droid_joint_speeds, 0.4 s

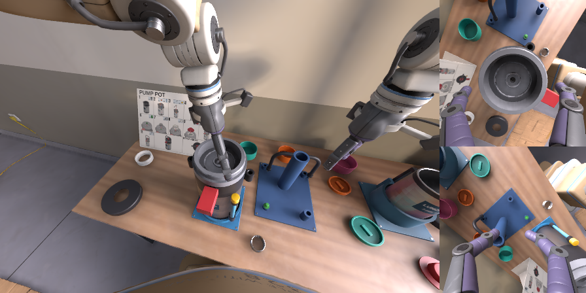R joints 149 38 -123 122 -72 39 46, 320 -279 316, 1 1 -100, -52 85 0, 45, tips 0 -31 146, 0 30 147. L joints 135 -1 -107 92 -60 40 -153, 352 4 316, 3 -14 -99, -96 -27 1, 126, tips 0 82 142, 0 -81 143. Torso joints 484. Base. Camera 102 -2 594, 68 1 -73, 1 -100 0

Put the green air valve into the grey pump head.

[-0.52, -0.19, 0.07, 0.12, 0.35, -0.58, 0.05, 0.58, 0.000, 0.000, 0.000, 0.000, 0.000, 0.000, 0.16, 0.60, 0.09, 0.61, -0.28, -0.03, 0.53, 0.00, 0.000, 0.000, 0.000, 0.000, 0.000, 0.000, 0.000, 0.000, 0.000, 0.000]
